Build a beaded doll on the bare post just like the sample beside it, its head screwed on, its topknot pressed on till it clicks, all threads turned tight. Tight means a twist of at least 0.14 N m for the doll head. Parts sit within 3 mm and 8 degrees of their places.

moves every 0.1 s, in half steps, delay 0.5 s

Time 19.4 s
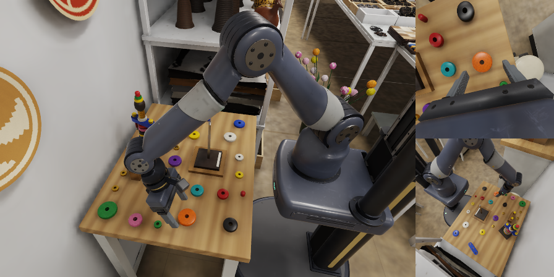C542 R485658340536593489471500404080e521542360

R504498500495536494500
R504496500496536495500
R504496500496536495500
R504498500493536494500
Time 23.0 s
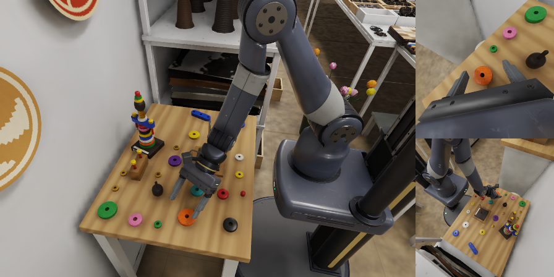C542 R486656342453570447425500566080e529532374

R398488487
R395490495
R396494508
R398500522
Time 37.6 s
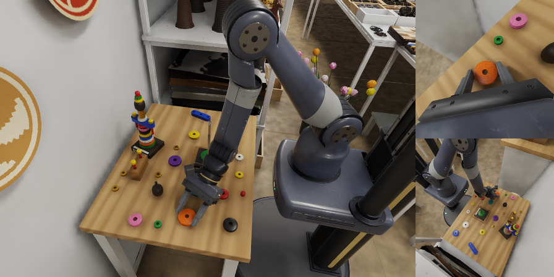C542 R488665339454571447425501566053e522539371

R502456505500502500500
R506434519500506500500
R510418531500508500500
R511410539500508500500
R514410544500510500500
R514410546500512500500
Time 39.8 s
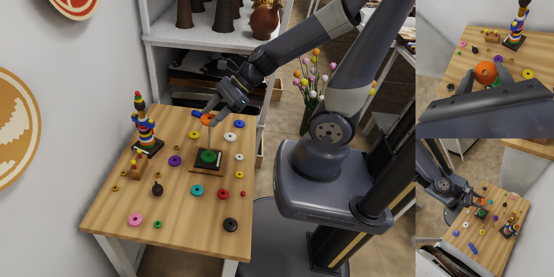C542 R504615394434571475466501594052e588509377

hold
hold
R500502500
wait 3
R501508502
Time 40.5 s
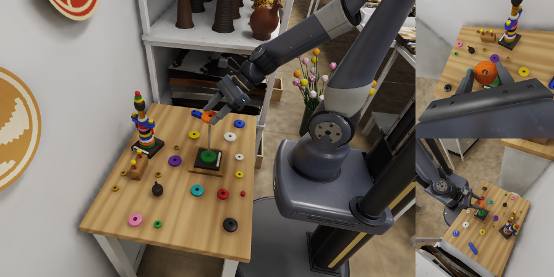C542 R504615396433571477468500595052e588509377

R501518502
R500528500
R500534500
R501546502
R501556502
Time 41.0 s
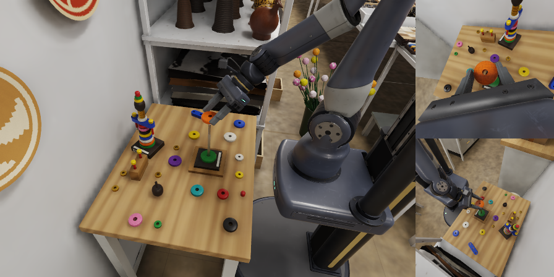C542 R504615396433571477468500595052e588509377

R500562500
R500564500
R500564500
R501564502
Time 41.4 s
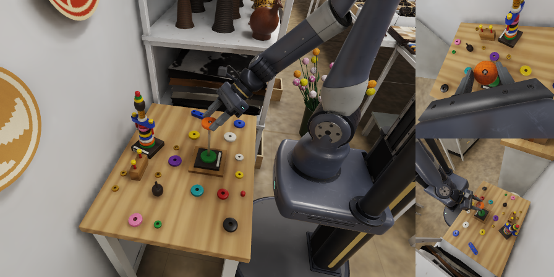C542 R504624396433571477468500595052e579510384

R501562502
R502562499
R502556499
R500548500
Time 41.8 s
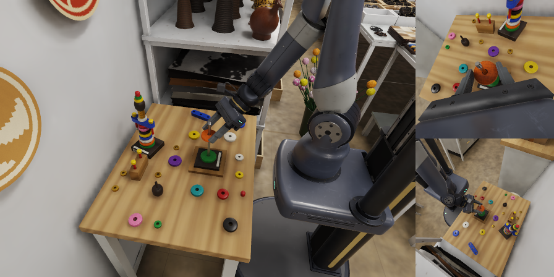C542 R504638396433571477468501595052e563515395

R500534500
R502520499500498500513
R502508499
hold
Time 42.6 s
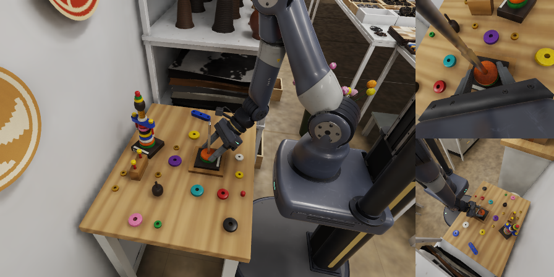C542 R504657396434571477467500595063e542530411

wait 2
R515492504
R533482509
R549476520
R555476530
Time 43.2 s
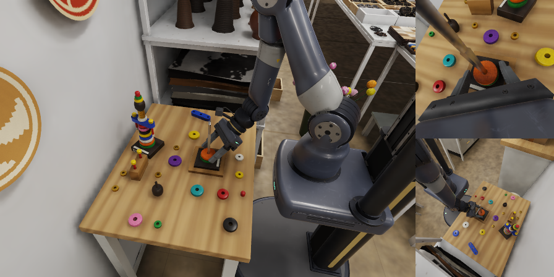C542 R504657396434571477467500595065e542530411

R557486549
R555498567500500500509
R549508579
R544514581
R541516580
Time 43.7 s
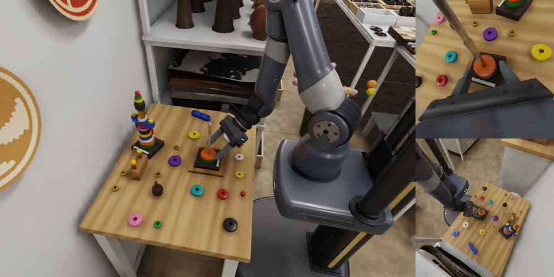C542 R512653399433571477467500595065e552526414

R539514575
R529512559
R521508541
R511504519
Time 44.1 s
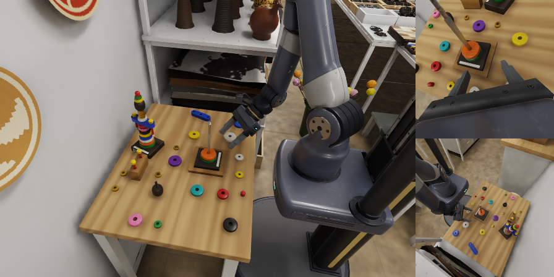C542 R522652412433571477467500595074e563527423

R502500505
hold
hold
R491512495
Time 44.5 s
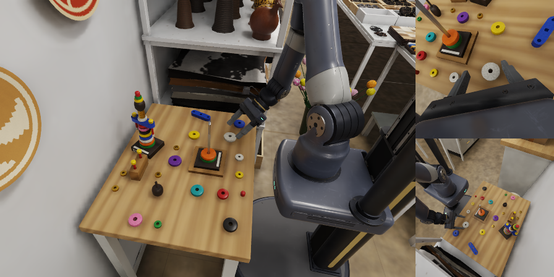C542 R530655428433570476467501595074e572530432

R482522490500502500493
R480528489
R480530489
R486528493
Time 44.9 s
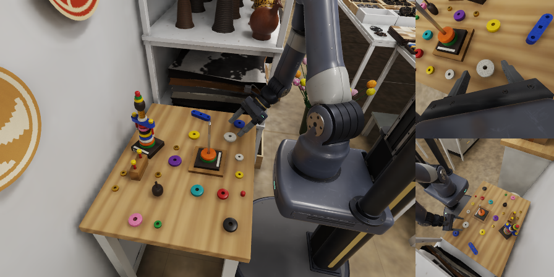C542 R531656430433571476467501595074e573531433

R494522496
R499512498
hold
R502500499
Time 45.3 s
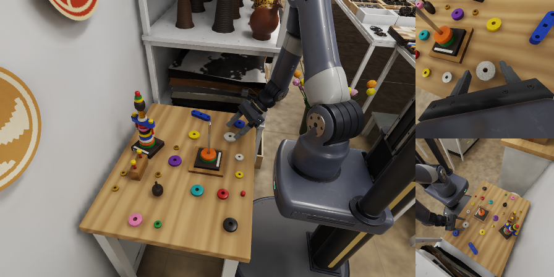C542 R528661428433571477468501595067e568536437

R502500499500500500474
hold
hold
hold
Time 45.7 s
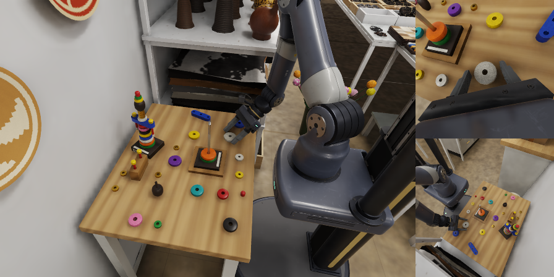C542 R526665428433571477468501595067e566539440

hold
hold
hold
hold
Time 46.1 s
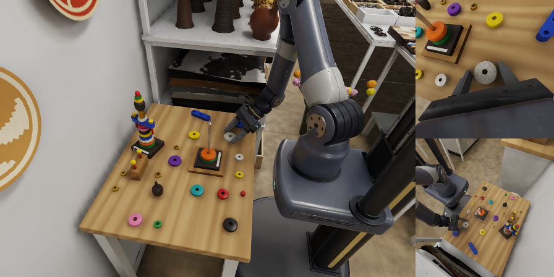C542 R526665428433571477468501595058e566539440

R498478496
R495452494
R488428483
R480412472
R476404462
R475404459
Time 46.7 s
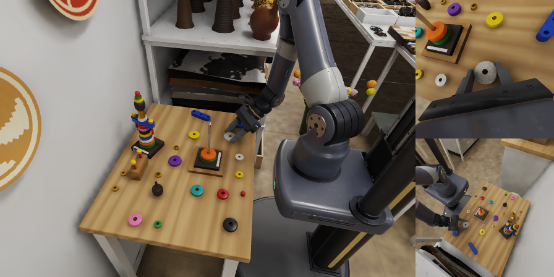C542 R526665428433571477468501595051e566539440

R473404460
R470404459
R468410453
R464416446
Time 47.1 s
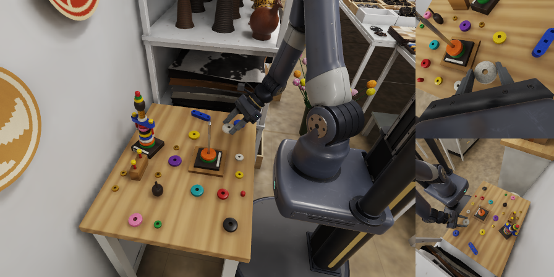C542 R522645422433571477468500595051e570521417

R456434437
R451454430
R457480440
R468498455
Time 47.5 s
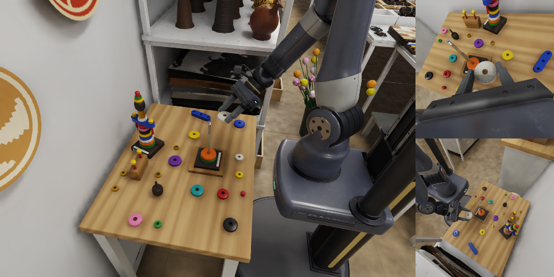C542 R517627414434571478468500595051e577512396

R485504476
hold
hold
hold
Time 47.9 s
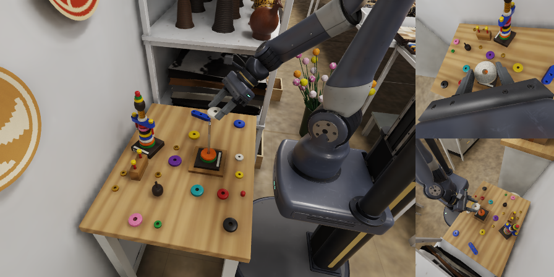C542 R507615400434571478468500595051e588509378

R499510503
R499520503
R500524500
R500528500
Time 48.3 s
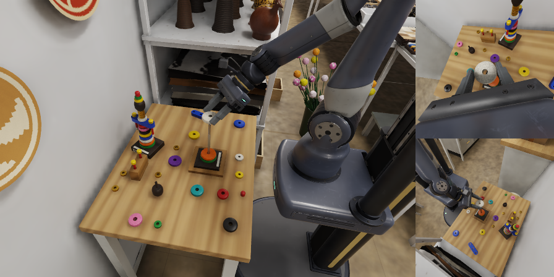C542 R504615396433571477468500595051e588509377

R501542502
R501554502
R500558500
R500560500
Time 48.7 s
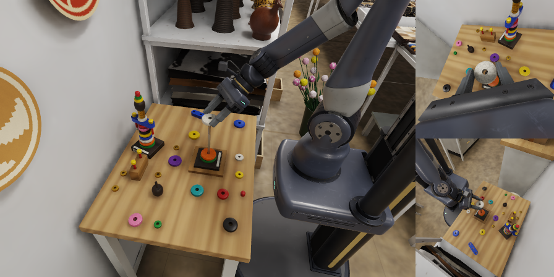C542 R504618396433571477468500595051e586509379

R501560502
R501560502
R502558499
R502558499
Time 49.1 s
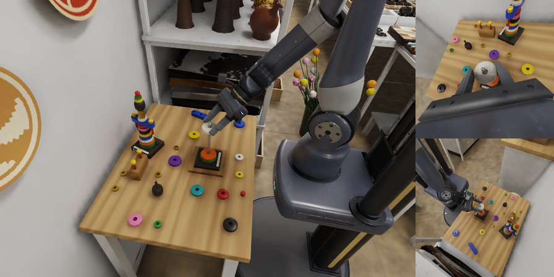C542 R504629396433571477468501595051e573511388

R500552500
R500544500
R500530500
R503518501500500500514
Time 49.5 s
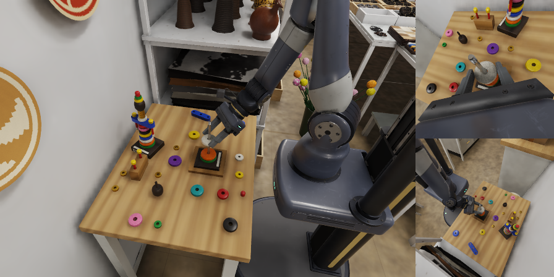C542 R504643396433571477468501595051e557518400

R502508499
hold
hold
hold
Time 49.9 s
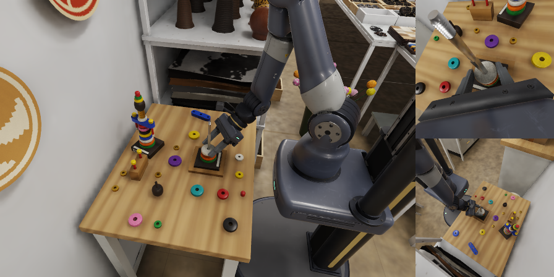C542 R504653396433571477468501595051e546526407

hold
R519488507
R540480515
R557476529500502500500
R566478544500508500500
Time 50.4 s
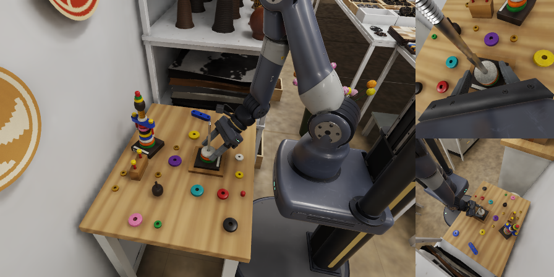C542 R504654396433571477468501595065e545528408

R564490568500516500500
R560506587500524500506
R555514596500528500500
R553516597499530498500
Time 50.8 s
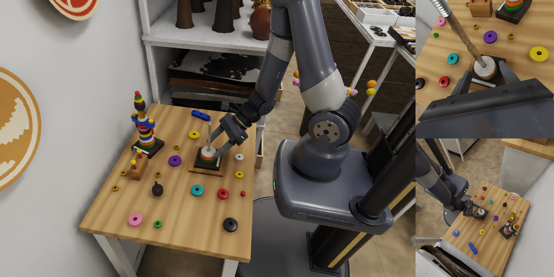C542 R510651398433571477468501595065e549525409

R551518598499530498500
R553520601500530500500
R551518598502528499500
R550516591502528499500
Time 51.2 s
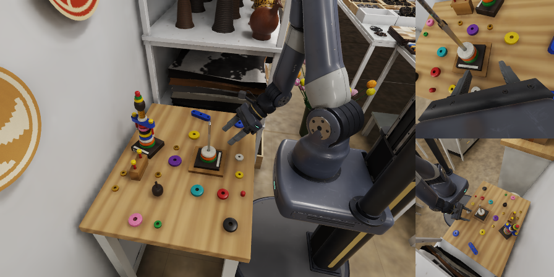C542 R523650414430570487482501598069e564523418

R540512574502522499500
R529508553500516500500
R514504526499510498500
hold
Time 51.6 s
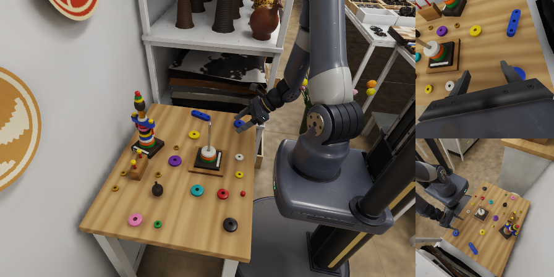C542 R536654438429571504507501600071e579528431

hold
R499500498
hold
hold
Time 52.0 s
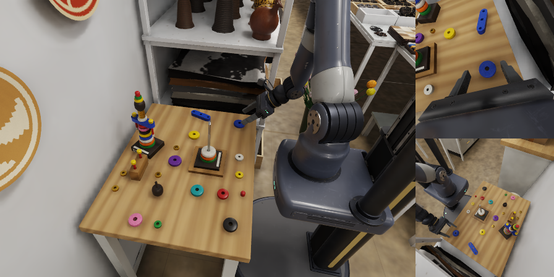C542 R543656450430571512519501598071e584530434

R491510500
R480522500500500500492
R478528501
R480530500
R487528500
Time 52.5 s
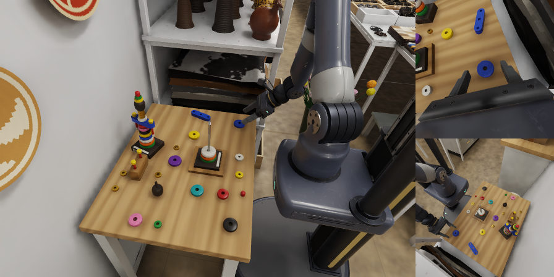C542 R543656450431571513520501598071e584530434

R496522500
R500512500
hold
R499500498
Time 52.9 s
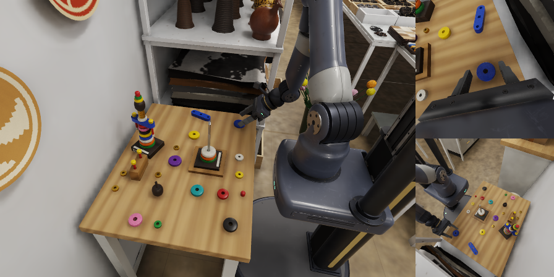C542 R539662450431571513520501598063e579536440

R499500498500500500474
hold
hold
hold
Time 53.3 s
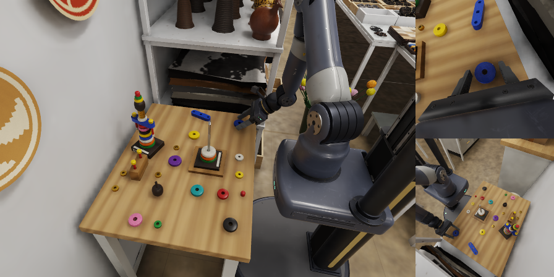C542 R538665450431571513520501598063e578539443

hold
hold
hold
hold
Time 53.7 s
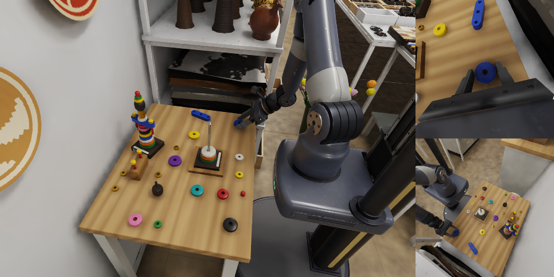C542 R538665450431571513520501598048e578539443

R498476496501498502500
R493452490501496502500
R482430471500492500500
R469416452500488500500
R464412440500484500500
R459416435500482500500
R458420433500482500500
